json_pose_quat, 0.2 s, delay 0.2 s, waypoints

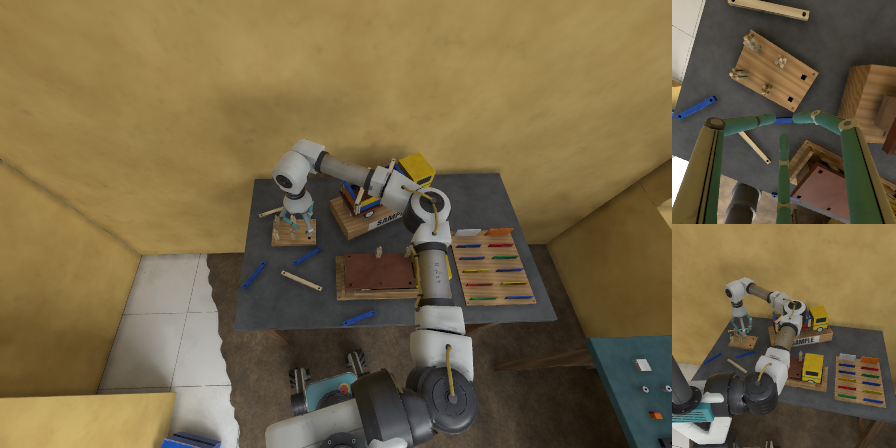R 605 -39 938, -1 -1 -100, -23 -97 2, 30, tips 0 -21 199, 18 11 199, -19 11 199. Base. Camera 108 -23 1809, 48 -13 -87, -26 -97 0
{"arm": {"position": [0.605, -0.039, 0.938], "rotation": [0.008, 0.993, -0.118, -0.006], "gripper": 0.030, "thumb": [0.000, -0.021, 0.199], "index": [0.018, 0.011, 0.199], "middle": [-0.019, 0.011, 0.199]}, "base": [0.000, 0.000, 0.000]}

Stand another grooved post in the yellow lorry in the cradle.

{"arm": {"position": [0.635, 0.009, 0.910], "rotation": [0.000, 0.993, -0.119, -0.001], "middle": [-0.018, 0.011, 0.199]}}
